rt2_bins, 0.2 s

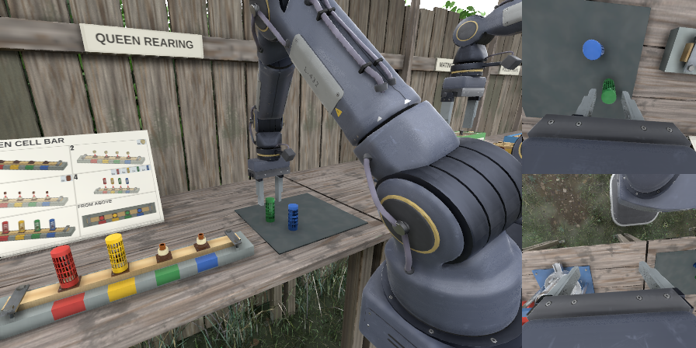R 279 -281 265, 0 0 -100, 0 100 0, 110. L 505 176 69, 0 0 -100, 0 100 0, 47. Base. Camera -71 500 339, 85 -44 -28, -47 -88 -3

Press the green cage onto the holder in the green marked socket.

0 128 128 128 128 128 128 0 128 128 124 128 128 128 147 128 128 128
